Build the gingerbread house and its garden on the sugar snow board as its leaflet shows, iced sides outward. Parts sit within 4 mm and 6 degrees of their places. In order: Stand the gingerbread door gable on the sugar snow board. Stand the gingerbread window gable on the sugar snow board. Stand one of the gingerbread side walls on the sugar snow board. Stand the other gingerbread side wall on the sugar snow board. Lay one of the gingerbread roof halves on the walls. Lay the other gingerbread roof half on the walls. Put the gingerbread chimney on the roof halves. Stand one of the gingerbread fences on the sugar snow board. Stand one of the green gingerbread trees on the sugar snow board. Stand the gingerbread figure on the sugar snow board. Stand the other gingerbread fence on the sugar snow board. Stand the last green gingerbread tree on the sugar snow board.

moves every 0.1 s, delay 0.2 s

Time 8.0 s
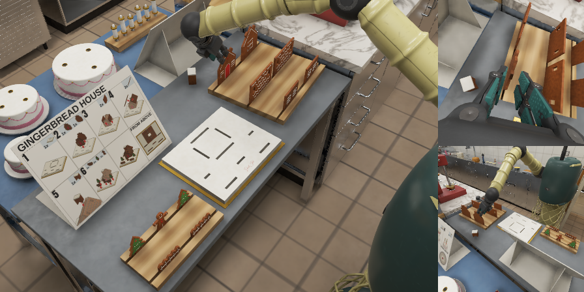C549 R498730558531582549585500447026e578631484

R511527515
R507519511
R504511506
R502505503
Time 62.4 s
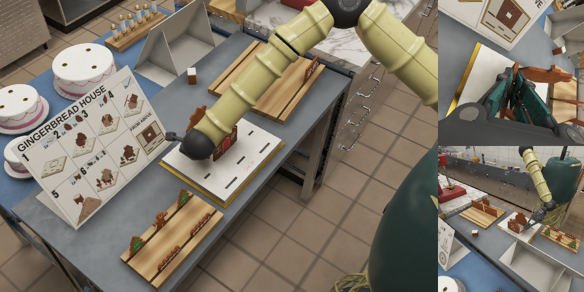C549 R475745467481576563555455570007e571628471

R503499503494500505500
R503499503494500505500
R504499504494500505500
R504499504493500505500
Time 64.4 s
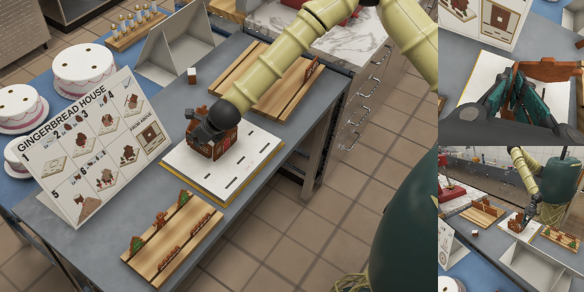C549 R480744472461584538560492579008e591628495

R501504502497502501500
R502506504496502502500
R503508505495501503500
R499500500500500500500
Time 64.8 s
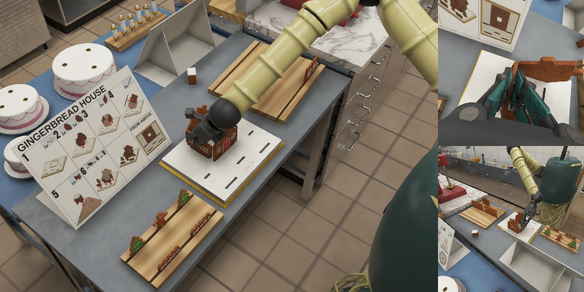C549 R480744472461584537561494579008e592628495

hold
hold
R500500501
hold
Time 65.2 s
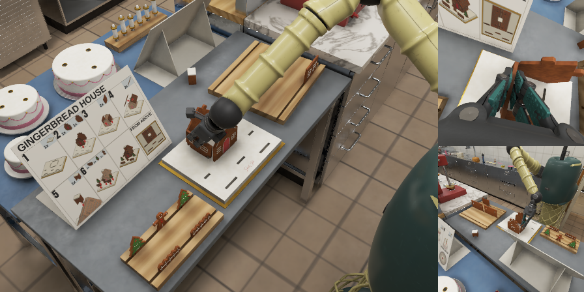C549 R480744472460584536560494580008e592627496

hold
R499496499
R498493498500501499500
R495494495504502495500e487497486
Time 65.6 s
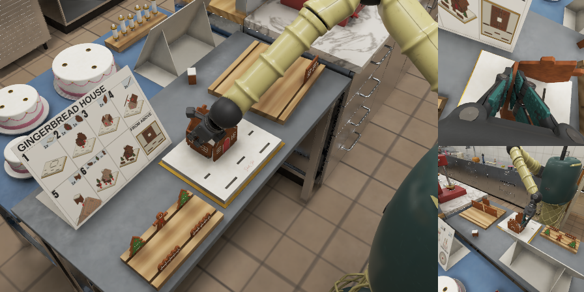C549 R480744472460584536560494580008e592627496

R491499491509502491500e472498473
R489502488514502486500e460498458
R489502487518502482500e453500448
R490502488519502481500e453506446
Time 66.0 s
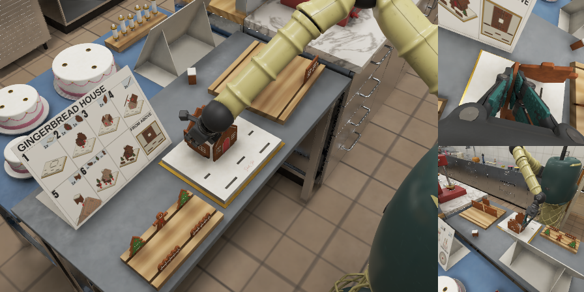C549 R478742470469584545561482577007e587626490

R490502489518501482500e458510449
R491502490513501487500e468511460
R493501491508501492500e479509473
R496500495505500496500e488506485
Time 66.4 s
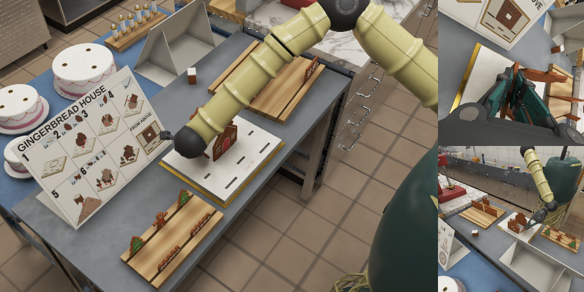C549 R473743465490575566553448567007e569628469

hold
hold
hold
R500500499
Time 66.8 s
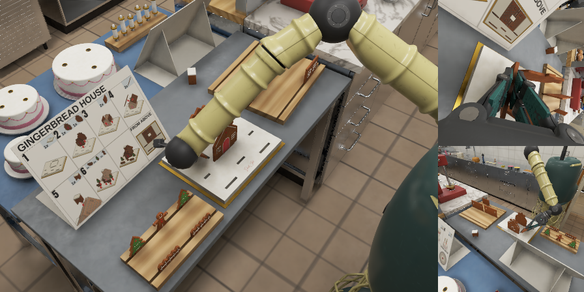C549 R472743464494571570550441564007e564630461

hold
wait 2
R500500501498502497500
R501501501497505495500
R500502502496506493500
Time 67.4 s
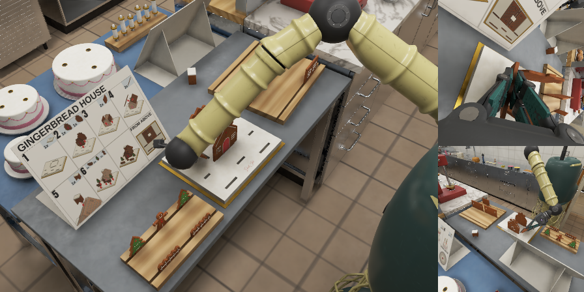C549 R472743463494571570550441564007e564630461

R501502501495506493500
R501501501496504495500
R500500501499502498500
hold
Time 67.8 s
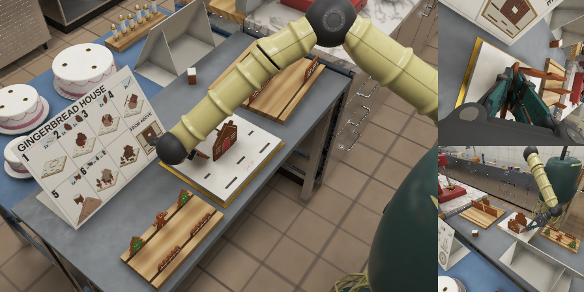C549 R472744464506575566550441563007e562634462

hold
hold
hold
R501500501
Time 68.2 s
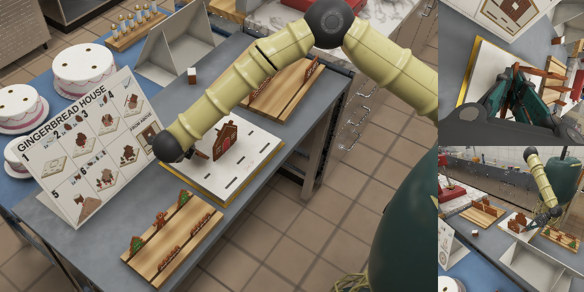C549 R472744464509576565550440563007e561635462

R502502502
R503503503
R503504503
R502504503
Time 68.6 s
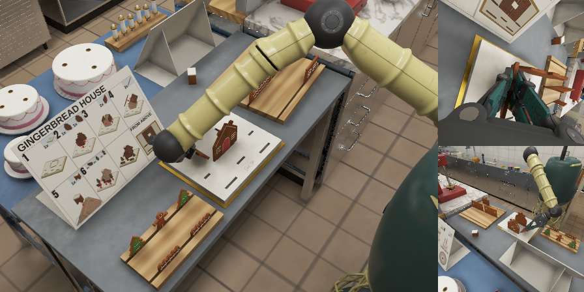C549 R472745465509576565550440563007e562635463

R501504502
R501503501
R500502500
R499501500
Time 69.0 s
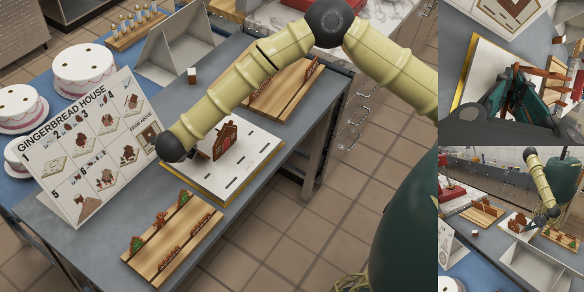C549 R473746466509576565550440563007e562636463

R499501500501499501500e500501501
R501500500502498502500e501498501
R502500499502498503500
R503499498501498504500
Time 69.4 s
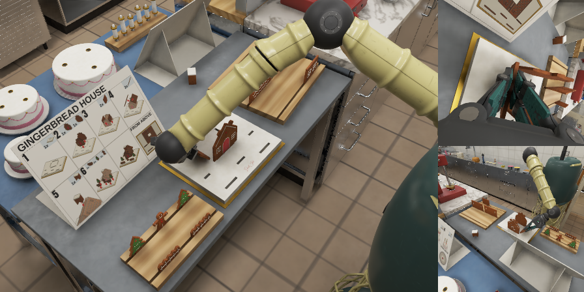C549 R473747466508575565550440563007e561636464

R503499499498498505500
R503497502495499506500
R503497503493500506500
R503497503492500506500
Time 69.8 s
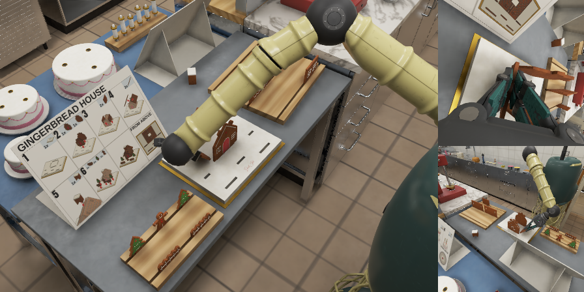C549 R474747466502575566551443564007e563633465

R503497503492500505500e516497522
R504498503493500505500
R504499504493500505500
R503499504494500505500
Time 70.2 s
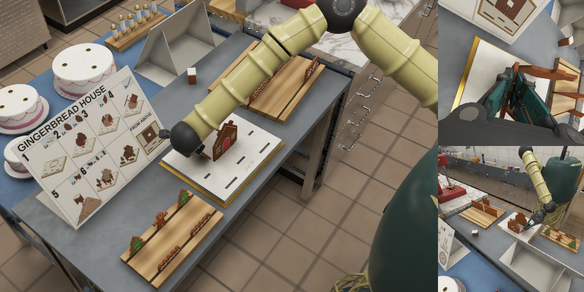C549 R475746467495582558555454570007e570631473

R503499504494500505500
R503499504494500505500
R503499504494500505500e515502519
R503499504494501505500
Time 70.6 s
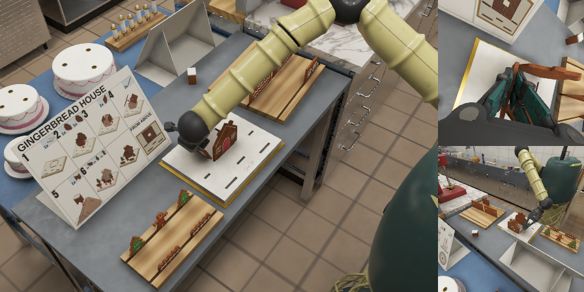C549 R477745469488586549558466574007e577630482

R503499504493501505500
R503499503494500505500
R504500504494500505500
R503501504494500505500
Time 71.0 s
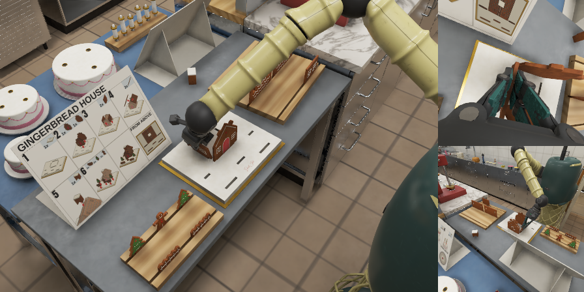C549 R478745471483589542561476576007e582630487

R503502504494500505500
R503502504494500505500
R503502503494500504500
R503503503495500504500e512507515
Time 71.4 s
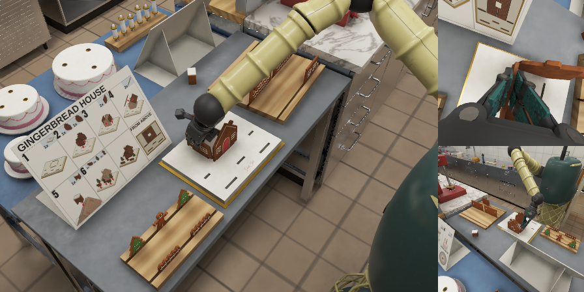C549 R479746472477591534562487578007e587631494

R503503503495500504500
R502503503496500503500
R501502502
R500502499
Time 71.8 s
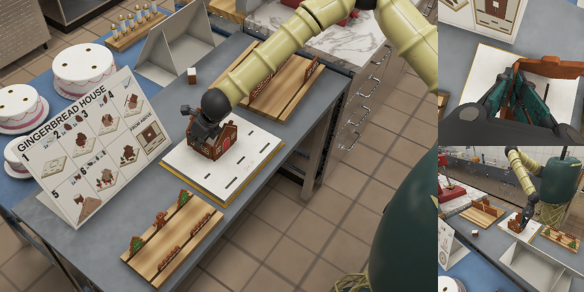C549 R480747474471592527562497578007e593633500

hold
hold
R501499500500500500517
R500500500
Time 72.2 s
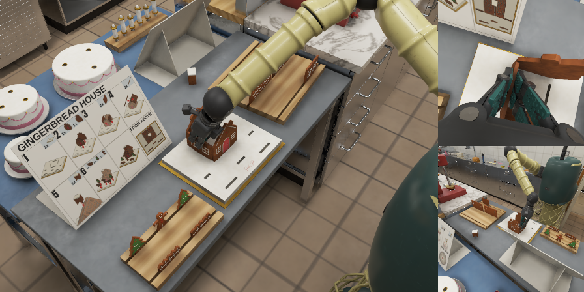C549 R481748474470592525562499578007e593634501

hold
R500500500
hold
hold
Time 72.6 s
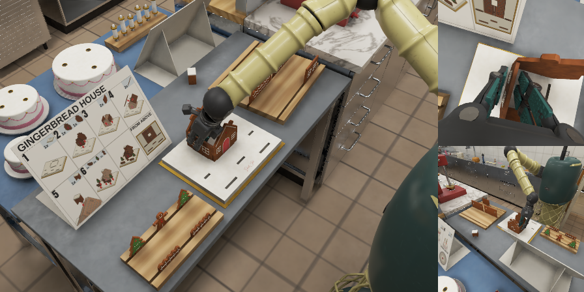C549 R481748474470592525562499578024e593634501

R500499499
R502494498
R504487496
R508476495e511487500
R512469498e518483502
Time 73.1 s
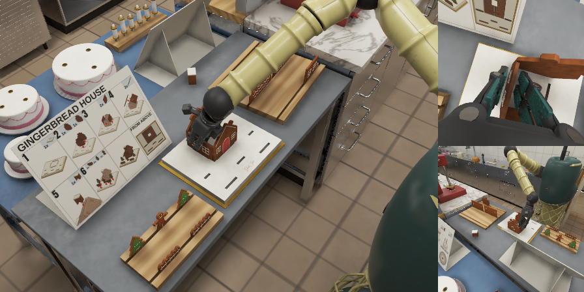C549 R481747474470592525562499578024e594633501

R519465511500503500500e527480506
R527466524500506500500e535480510
R535472534500511500500e540482512
R541481539500515500500e541485512
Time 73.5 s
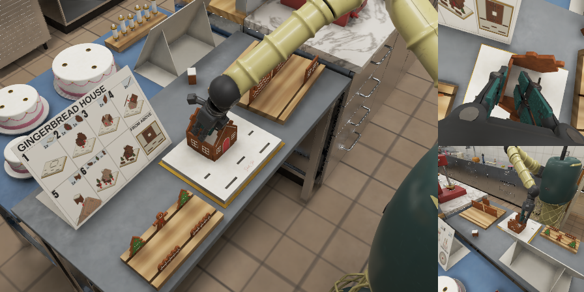C549 R486735474470592526564499577024e602626502

R543489540500518499500e538487510
R544494540499521499500e535489509
R544497539499522499500e533492508
R544498540500522499500e532493507
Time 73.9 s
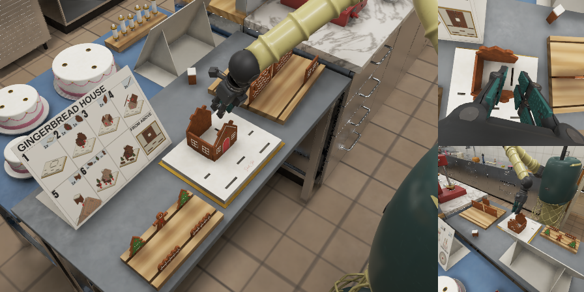C549 R505725492477592532580500560024e623618509

R544500539500523499500e530495507
R544501539500523500500e530496507
R544502538500522500500e530498507
R545502539500522499500e530499506
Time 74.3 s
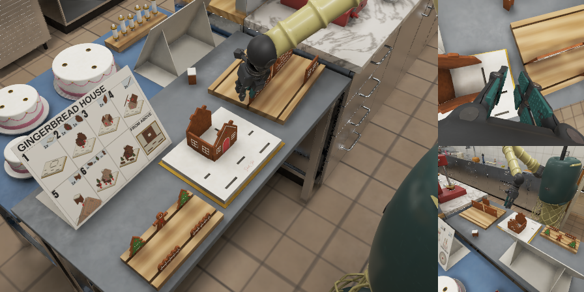C549 R521724507486592536594500535024e633616511

R545503539500523499500e529501506
R544503538500523499500e529502506
R544502538500523500500e529502506
R545502539500522500500e529503506
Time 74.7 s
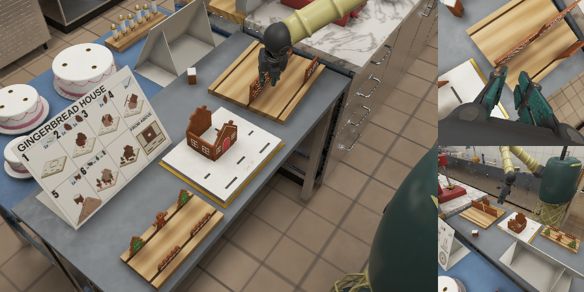C549 R540726524498592538600501503024e647616515

R545502539500522499500e528504505
R544502538500522499500e528505504
R544502539500519500500e529507505
R545504540500516500500e531508505
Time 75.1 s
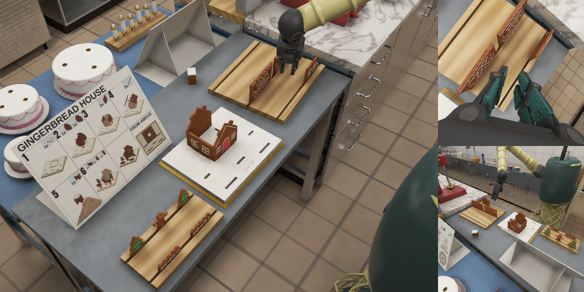C549 R559726541510593536596501470024e660618518

R543509538500512499500e528511506
R535513533500508499500e522513506
R522516522501504499500e513510505
R512515513
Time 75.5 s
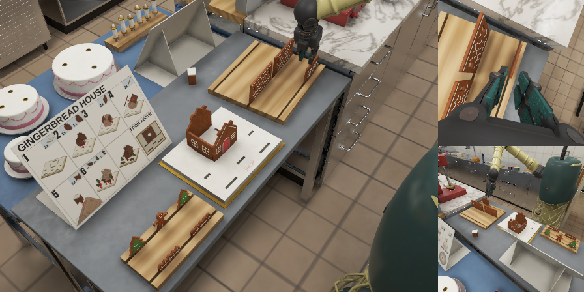C549 R578729558518593532586501449024e673622520

R504509505
hold
R500500499500500500500
hold
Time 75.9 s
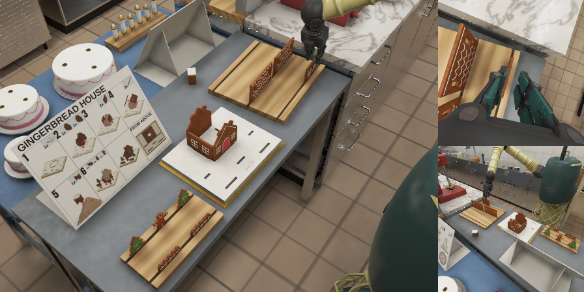C549 R584734565520593532584500446024e677625522

hold
R499500500
hold
hold
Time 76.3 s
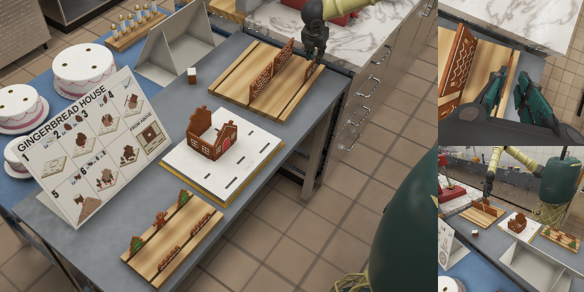C549 R585735565520593532584500445024e677625522

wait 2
R499503501
R498507503
R500513504
R502518506501499500500
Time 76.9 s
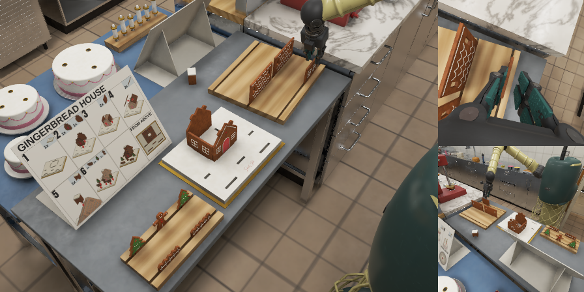C549 R584735565520593532584500446024e676626522

R504521507e499512507
R504521507
R504517505
R502509503
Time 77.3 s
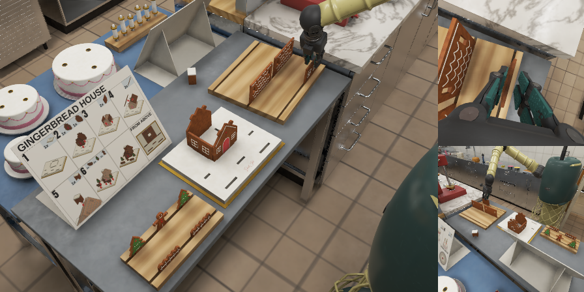C549 R585742568520592533584501446024e675629524

R501504501
R500502500
hold
hold
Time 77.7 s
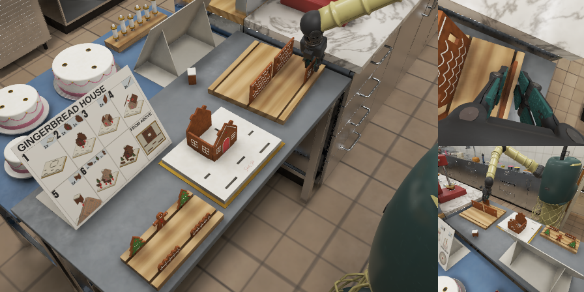C549 R586747569520592533584501446024e674631525

R500499499500500500484
R500499499
hold
hold
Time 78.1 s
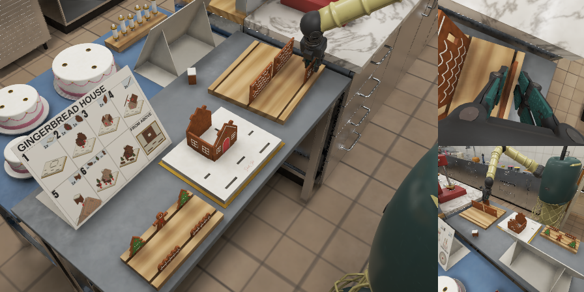C549 R586748569520592533584501446024e674631526

hold
hold
R500493499
R499485499
R496473496500499500500e506491494
